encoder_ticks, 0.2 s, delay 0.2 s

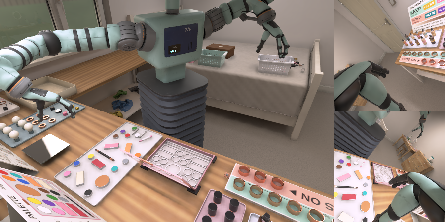R joints -47 84 46 80 -89 115 46, 218 -593 302, 0 0 -100, 33 94 0, 81, tips 13 -10 103, 20 89 104, 5 89 105. L joints 113 79 -88 131 -127 86 -124, 418 176 411, 0 0 -100, -100 0 0, 81, tips 13 10 103, 18 -89 104, 3 -90 105. Torso joints 325. Base. Camera 862 -554 642, -73 43 -53, 53 85 -4
1511,3007,2576,2960,1034,3358,2569,81,13,-10,103,20,89,104,5,89,105,3328,2944,1041,3542,604,3023,635,81,13,10,103,18,-89,104,3,-90,105,325,0,0,2048

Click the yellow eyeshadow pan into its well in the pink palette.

1521,2943,2529,3016,1028,3287,2601,55,13,8,104,20,69,105,5,72,105,3328,2945,1041,3542,605,3023,635,81,13,10,103,18,-89,104,3,-90,105,325,0,0,2048
